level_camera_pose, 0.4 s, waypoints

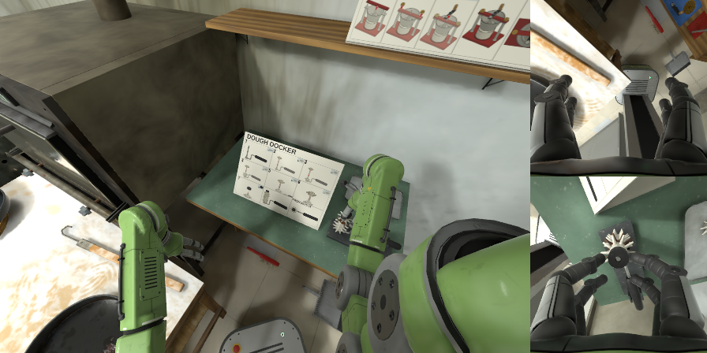R 315 662 366, 0 100 0, 71 0 70, 36, tips 18 -26 146, 18 26 146, -18 26 146, -18 -26 146. L -283 680 226, 0 100 0, 97 0 24, 126, tips 18 74 147, 18 -74 147, -18 -74 147, -18 74 147. Base. Camera 809, 0 77 64, 100 0 0
R579665342500600500571500570036t500500500i500500500m500500500r500500500 L429670306500600500597500524126t500500500i500500500m500500500r500500500 B500500500

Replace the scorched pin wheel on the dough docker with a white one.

R579665341500600501566500575022t500508500i500493500m500493500r500507500 L429670307
